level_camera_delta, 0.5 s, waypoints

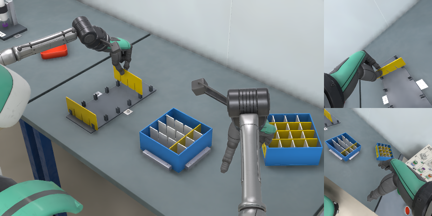R 143 713 747, -18 98 -4, 52 13 84, 96, tips 15 -12 123, 21 106 124, 4 106 125, -13 107 122, -28 104 102. L -137 844 1266, 5 100 6, -67 8 -73, 0, tips 15 -39 124, 17 -52 126, 6 -44 68, -10 -40 60, -21 -40 54. Base. Camera 1739, -1 62 79, 100 2 0

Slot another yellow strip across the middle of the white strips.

R500499499 L515432477500515500500t500491497i502509497m500499495r499498496l500499498 B500500500
